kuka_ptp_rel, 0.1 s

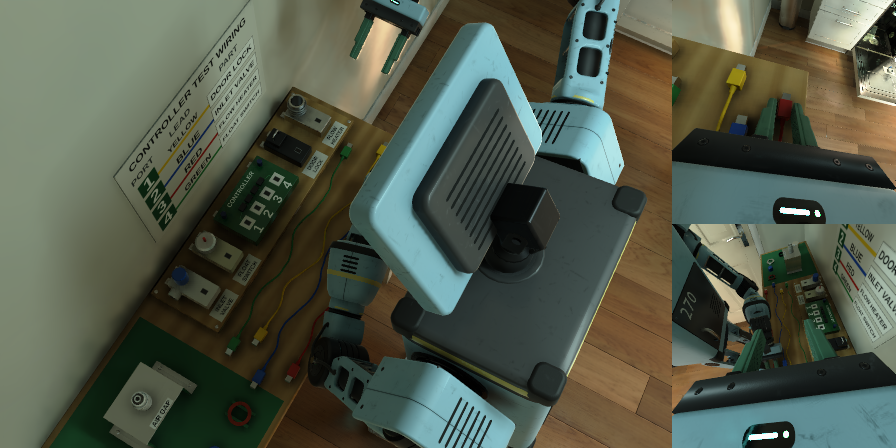R joints -22 110 39 104 -17 68 -76, 395 -274 363, 0 85 -53, 100 0 0, 55. L joints 41 -5 -70 90 -139 53 -16, 287 -263 18, 2 -80 -60, -100 -3 0, 22. Torso joints 505. Base. Camera 73 425 1421, 19 -34 -92, -87 -50 1

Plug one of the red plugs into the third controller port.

L: GRIP(0.0)
